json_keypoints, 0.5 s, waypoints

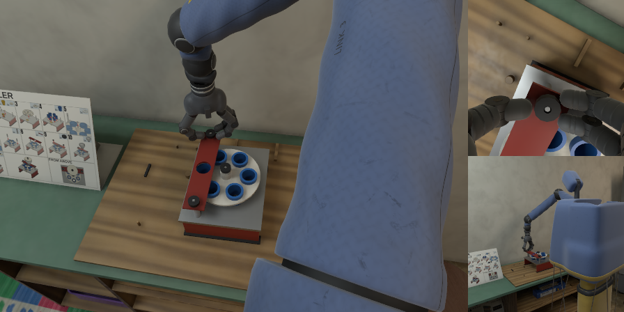R 779 -91 174, 0 0 -100, 25 -97 0, 29, tips 0 -27 159, 15 25 160, -15 25 160. Camera 141 -215 907, 61 6 -79, 4 -100 -4
{"arm": {"points": [778.5, -90.4, 293.6, 772.3, -66.8, 173.6, 784.7, -114.5, 173.6], "thumb": [0.0, -27.1, 158.7], "index": [15.2, 24.6, 159.7], "middle": [-15.2, 24.8, 159.8]}}

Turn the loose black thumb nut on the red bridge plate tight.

{"arm": {"points": [778.6, -93.7, 294.1, 756.2, -82.1, 174.3, 799.6, -104.4, 173.9], "thumb": [0.0, -27.0, 158.8], "index": [15.2, 24.2, 159.6], "middle": [-15.2, 24.9, 159.7]}}
